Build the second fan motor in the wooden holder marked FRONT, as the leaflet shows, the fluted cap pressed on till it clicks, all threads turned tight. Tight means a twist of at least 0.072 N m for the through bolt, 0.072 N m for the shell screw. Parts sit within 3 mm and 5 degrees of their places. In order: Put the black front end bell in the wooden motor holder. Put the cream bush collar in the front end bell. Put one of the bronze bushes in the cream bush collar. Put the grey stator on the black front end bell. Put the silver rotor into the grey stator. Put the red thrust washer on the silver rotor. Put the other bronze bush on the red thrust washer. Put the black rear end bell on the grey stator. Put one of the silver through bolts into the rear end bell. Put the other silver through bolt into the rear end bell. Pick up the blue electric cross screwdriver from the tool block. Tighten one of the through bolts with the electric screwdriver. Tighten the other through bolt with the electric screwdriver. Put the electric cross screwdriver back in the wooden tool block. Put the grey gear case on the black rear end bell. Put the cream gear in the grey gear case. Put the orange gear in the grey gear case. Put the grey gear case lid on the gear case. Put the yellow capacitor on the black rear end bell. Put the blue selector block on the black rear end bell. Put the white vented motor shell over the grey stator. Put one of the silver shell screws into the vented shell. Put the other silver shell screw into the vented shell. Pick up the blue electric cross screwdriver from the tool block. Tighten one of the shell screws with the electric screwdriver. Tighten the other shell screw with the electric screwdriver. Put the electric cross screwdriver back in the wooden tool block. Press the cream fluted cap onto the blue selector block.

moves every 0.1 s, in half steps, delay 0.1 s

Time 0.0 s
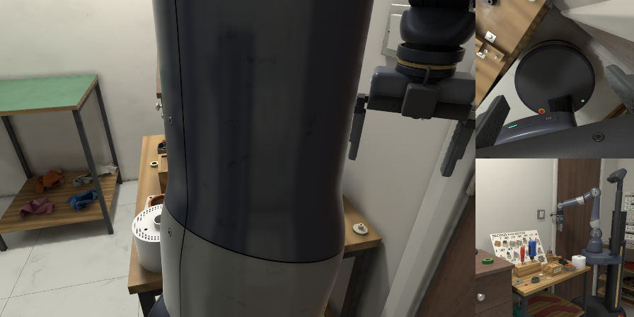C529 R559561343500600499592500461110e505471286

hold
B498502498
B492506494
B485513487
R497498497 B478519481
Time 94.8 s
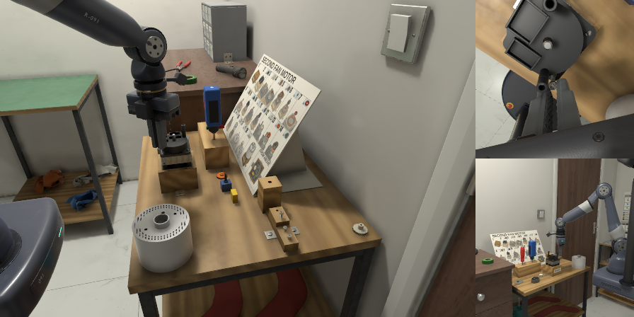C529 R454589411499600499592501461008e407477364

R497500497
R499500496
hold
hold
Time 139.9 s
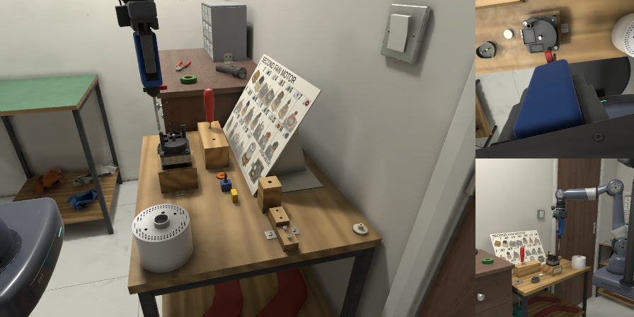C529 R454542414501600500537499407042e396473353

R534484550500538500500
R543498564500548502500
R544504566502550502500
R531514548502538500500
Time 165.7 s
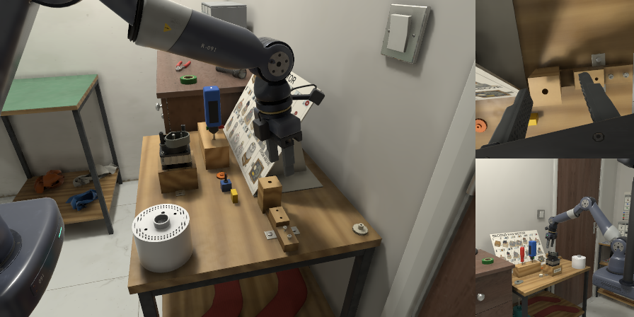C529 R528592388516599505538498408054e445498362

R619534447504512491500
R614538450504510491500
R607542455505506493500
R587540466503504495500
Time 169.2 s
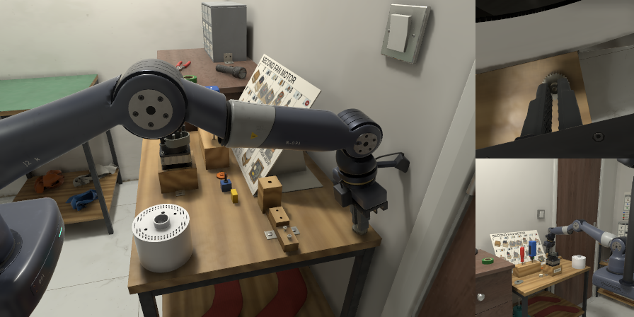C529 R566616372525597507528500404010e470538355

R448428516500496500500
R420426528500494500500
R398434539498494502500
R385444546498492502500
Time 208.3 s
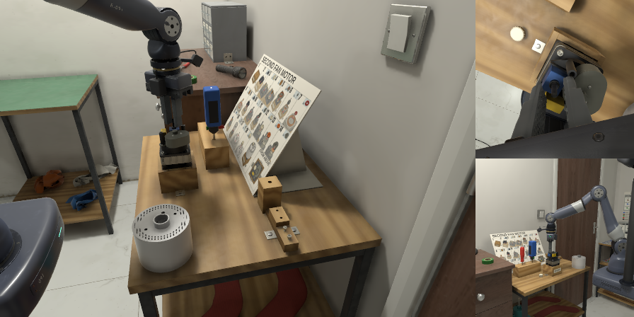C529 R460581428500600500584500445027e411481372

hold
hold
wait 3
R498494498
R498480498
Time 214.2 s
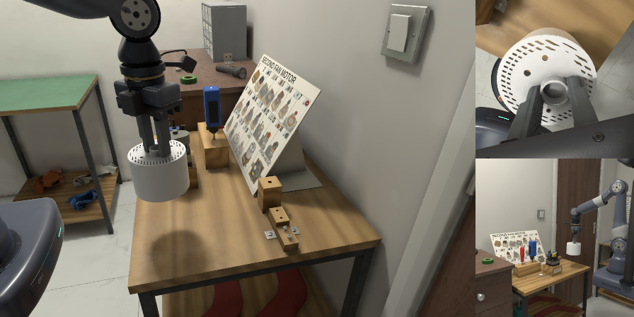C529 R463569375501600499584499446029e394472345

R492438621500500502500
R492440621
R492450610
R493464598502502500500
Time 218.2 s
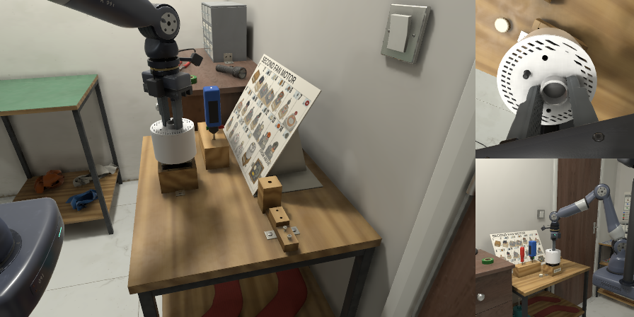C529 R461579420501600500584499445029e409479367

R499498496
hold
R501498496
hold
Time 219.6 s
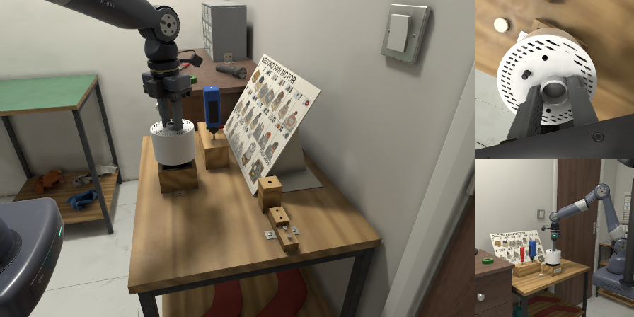C529 R461580420501600500584499445029e409479367

hold
hold
R500500498500500500510
R500500498500500500507
hold
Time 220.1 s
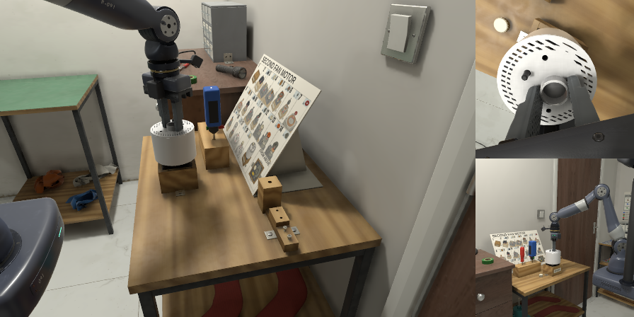C529 R461580420501600500584499445035e409479367

hold
R500494498
R500480498
R501466496500502500500
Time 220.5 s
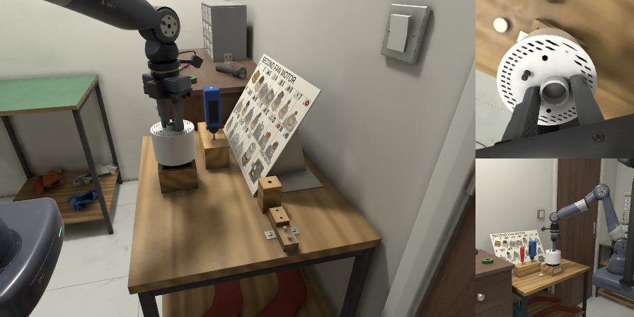C529 R461580420501600500584499445036e409479367

R506464490500506500500
R516472482500514500500
R541486464500530500500
R565500444500548500500
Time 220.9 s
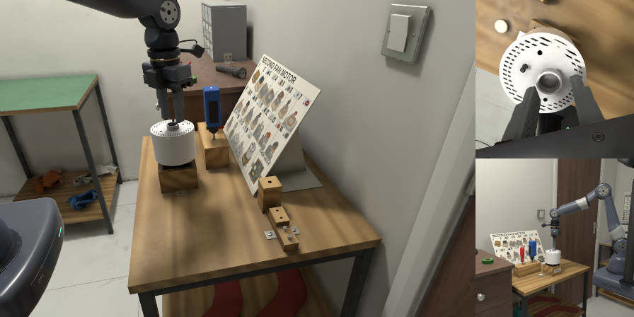C529 R463573418501600500581499441036e408478365

R584516428502570500500
R589526423502586500500
R589532423500596500500
R584534428500598500500
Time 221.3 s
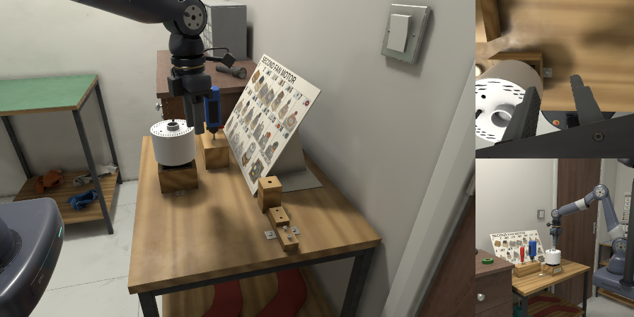C529 R479576404501600500543500410036e415479362

R579532433502596500500
R577532433502596500500
R577536433500596500500
R579540433500596500500
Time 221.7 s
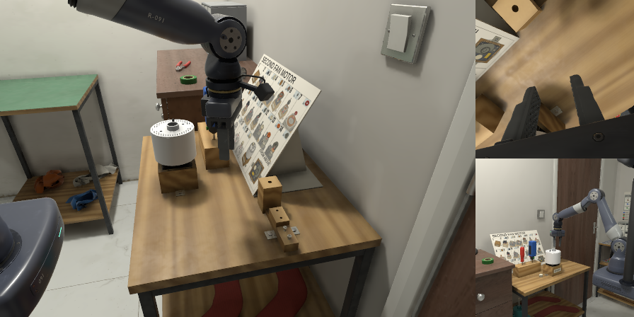C529 R497583389500600500471500404036e428485360

R582544428500596500500
R582552428500592500500
R577560433500582500500
R562562447500566498500
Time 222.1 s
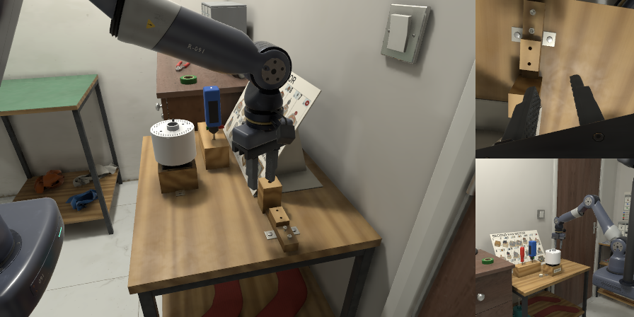C529 R515593374499600500416500446036e443494356

R538554467500544498500
R515538484500522498500
R505518495
hold
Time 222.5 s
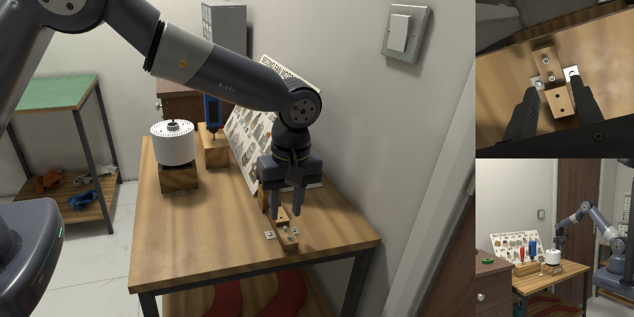C529 R524605366500600500402500479036e452503353

R498498500500500500500
hold
hold
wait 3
R496498499
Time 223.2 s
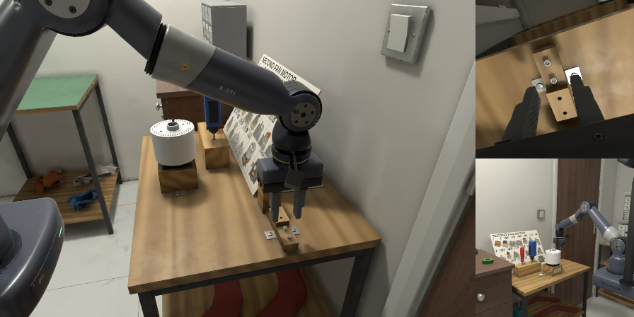C529 R524606366500600500402500480036e452504353

hold
hold
R502506500500500500485
R504516501
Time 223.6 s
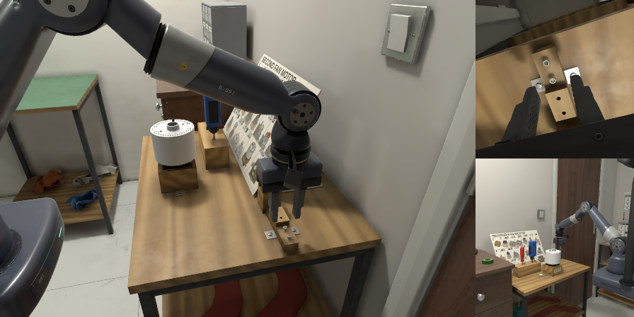C529 R524606366500600500402500480036e452503353

R504528499
R502534500
R500530500
R498520500
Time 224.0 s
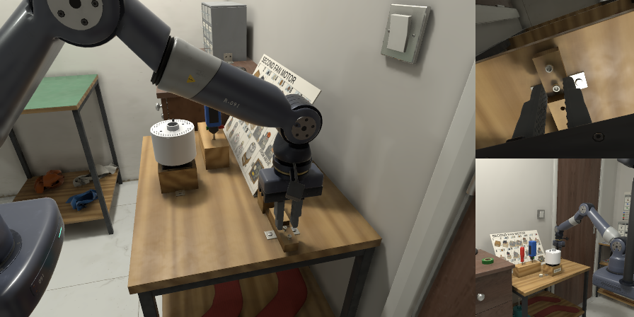C529 R525612366500600500402500480021e455507354

R498510498
R498502498
hold
hold
R500498498500500500479
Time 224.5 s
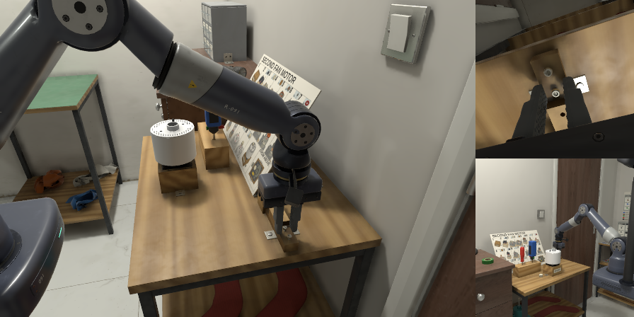C529 R525614366500600500402500480021e456508354

hold
hold
hold
hold
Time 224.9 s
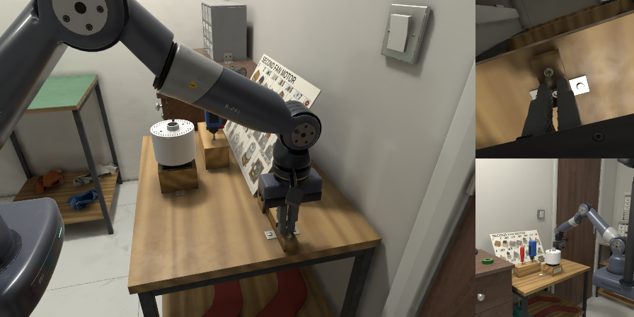C529 R525614366500600500402500480008e456508354

hold
R498496500
R498484500
R498464498502496500500
R494436501502474498500
R491414504500450498500
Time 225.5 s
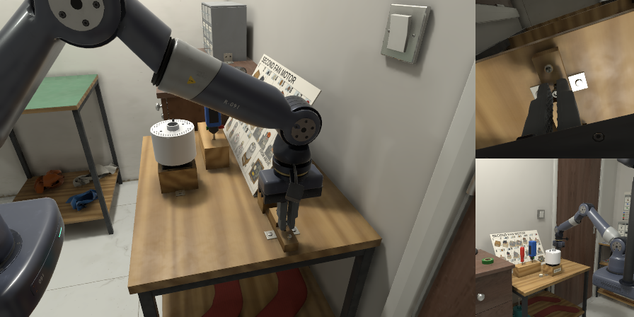C529 R525611366500600500402500479008e454506354

R482408510498428500500
R473416516498414500500
R464428522500408500500
R459440526500406500500
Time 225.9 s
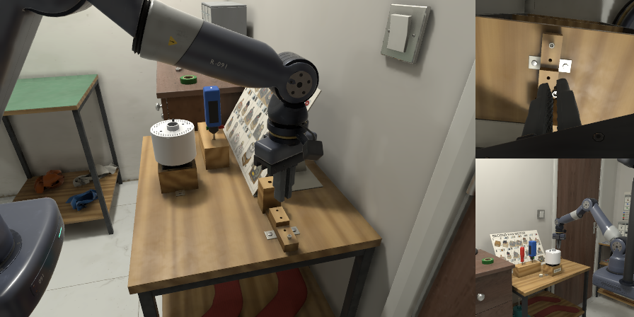C529 R521593369500600500425500434008e446497354

R453450529500404500500
R453458529498406500500
R453466529498408500500
R452472531500406500500
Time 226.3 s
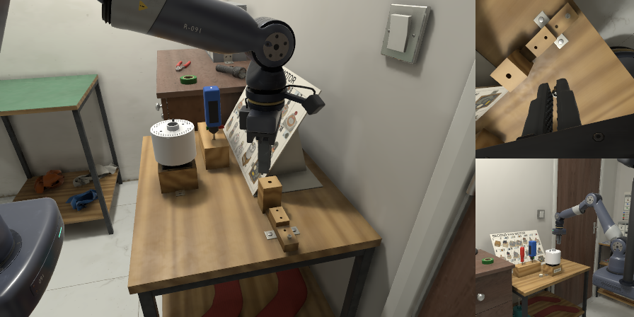C529 R512581375501600500486500401008e436489355

R450476532500406500500
R451478529500408500500
R452480531500406500500
R452484531498406500500
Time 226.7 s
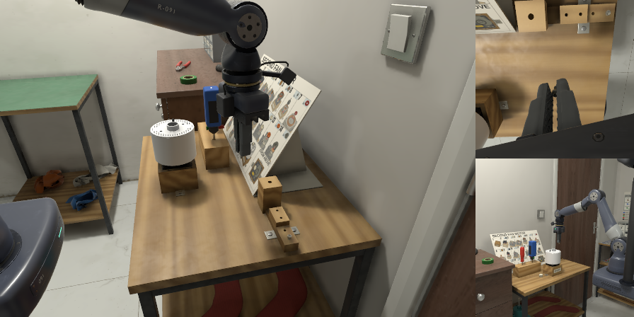C529 R502576382501600500553500415008e428484356

R450488532498406500500
R452488531500408500500
R450488532500406500500
R448490532500406500500
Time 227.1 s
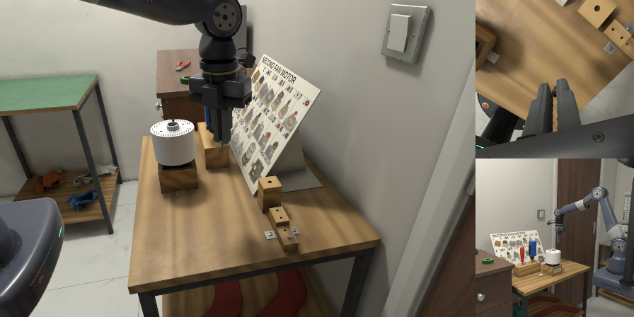C529 R492573389501600500595499470008e421481358

R448492532500406500500
R448492534500406500500
R448492534500406500500
R444494535500406500500
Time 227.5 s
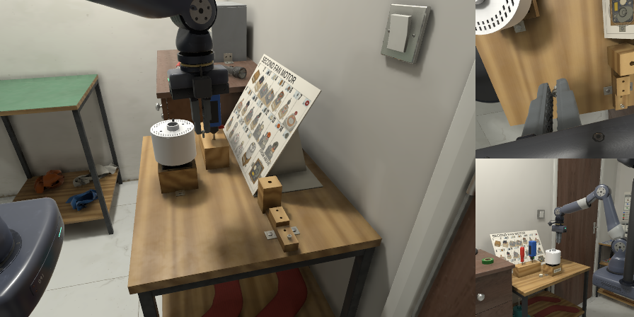C529 R481572397501600500592500539008e414478358

R443494537500408500500
R437494541500406500500
R434496542500408502500
R430502544500412502500
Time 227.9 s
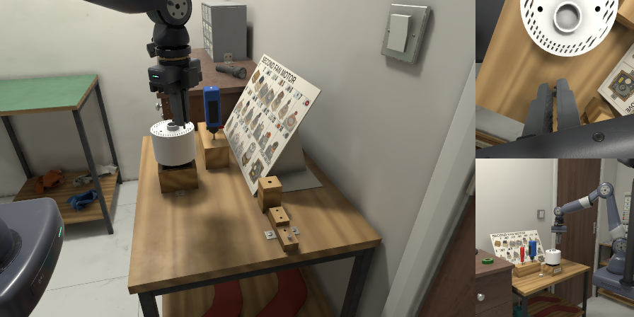C529 R468570406501600500544500590008e407476359

R435508541500424500500
R446516535500440500500
R468522522500462500500
R487524507500482502500
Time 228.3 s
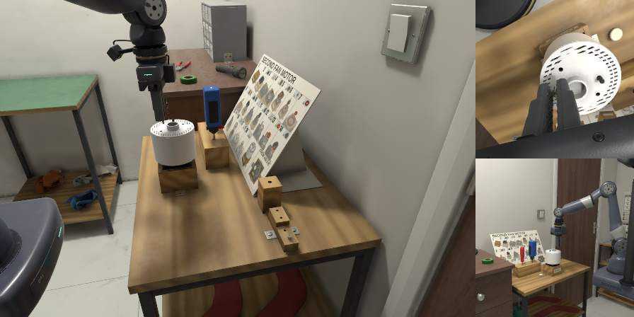C529 R455572415501600499488501599008e402475361

R496514501
R500504498
hold
hold
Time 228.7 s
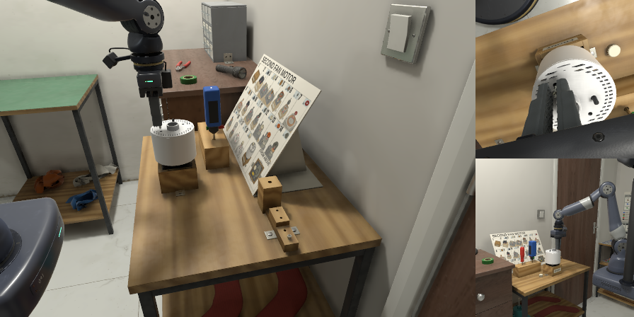C529 R453576416500600499480501598008e403476362

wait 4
R502502498
R502506498
R500508498
R498506498
R500506498
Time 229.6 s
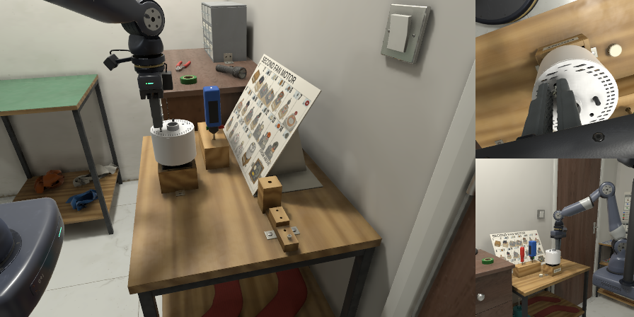C529 R453577416500600499480501598008e404476362

R500506498
R500506498
R500504498
R500504498
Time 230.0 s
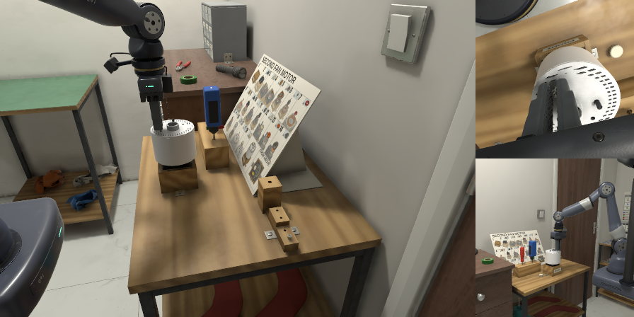C529 R453578416500600499480501598008e404476363

R500504498
R500504498
hold
R502502498502500498500
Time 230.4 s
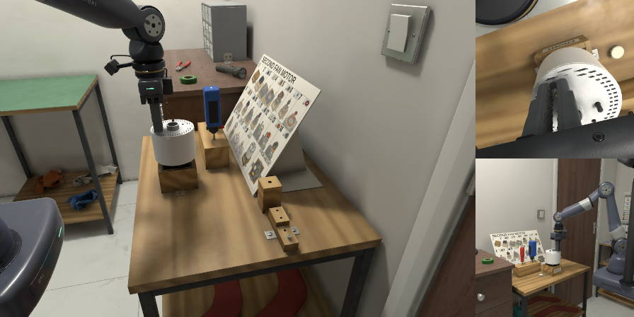C529 R453579416500600499480501598008e404476363

hold
hold
R500500498
hold
hold
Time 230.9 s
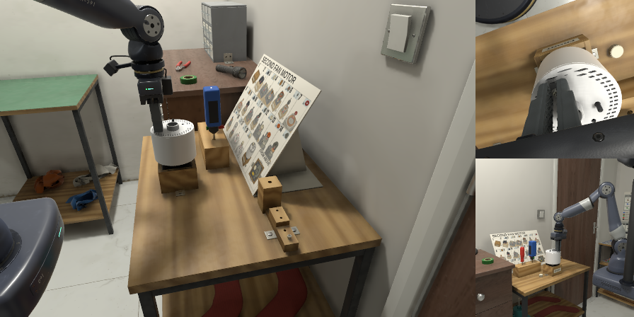C529 R453579416501600500480500598008e404476363

hold
R500500498500500500513
hold
R502500498
hold
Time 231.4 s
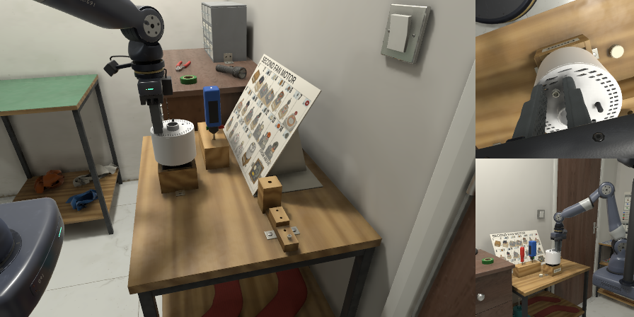C529 R453580416501600500480500598021e404476363

R500500498
hold
R500498498
R500486498
R500472498
R503464495500502500500
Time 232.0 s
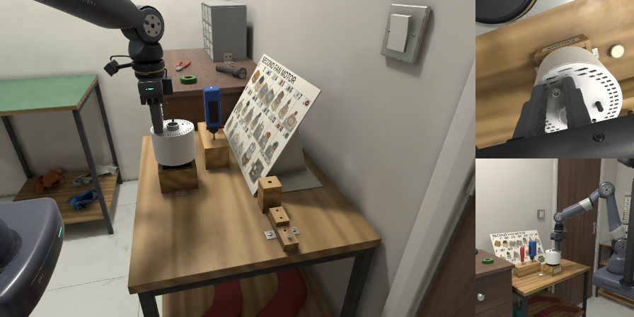C529 R453579416500600500480501598021e404476363

R512466489500506500500
R533478474500516500500
R560494456500528500500
R581510439500544500500
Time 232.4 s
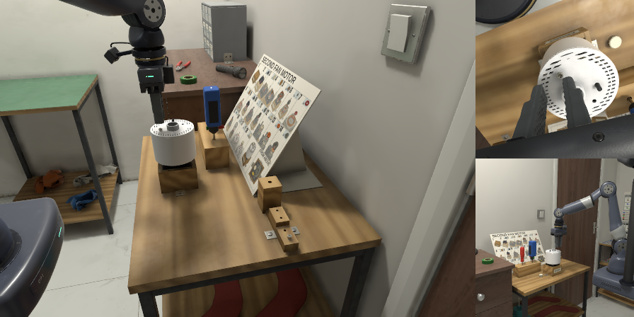C529 R457572414501600500486500599021e403475360

R594520427500558500500
R604528423500570500500
R606534423500578500500
R604536423500582500500
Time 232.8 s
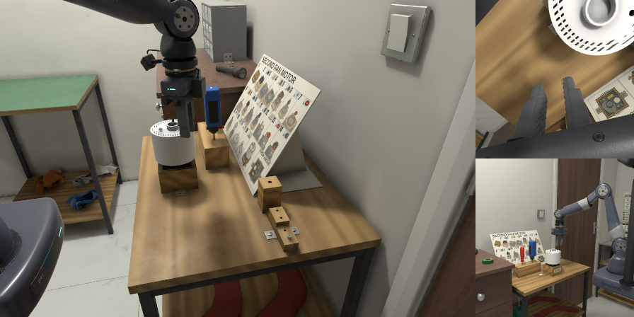C529 R476576399500600500526500596021e413478359

R602536424500584498500
R602540424500586498500
R600542424500584498500
R598546427500578500500
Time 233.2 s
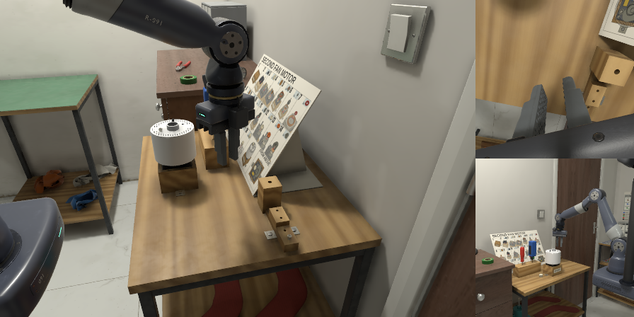C529 R498585383500600500578500562021e429485357

R595552429500572500500
R587558433500564498500
R575560442500552498500
R551554462500534498500
